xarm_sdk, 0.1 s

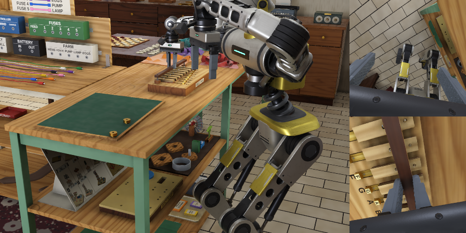R 107 -643 847, 0 0 -100, 70 -71 0, 19. L 333 161 1040, 0 0 -100, 0 -100 0, 110. Base. Camera 906 1311 1371, -36 -86 -35, -92 38 1
right.set_servo_cartesian([107.4, -643.2, 847.0, -179.9, 0.1, 44.4])
right.set_gripper_position(146)
left.set_servo_cartesian([332.9, 160.7, 1040.4, 180.0, 0.0, 0.0])
left.set_gripper_position(850)
base.move(0.0, 0.0, 0.0)

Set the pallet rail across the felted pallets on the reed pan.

right.set_servo_cartesian([107.4, -643.2, 845.9, -179.9, 0.1, 44.4])
right.set_gripper_position(0)
left.set_servo_cartesian([332.9, 160.8, 1040.4, 180.0, 0.0, 0.0])
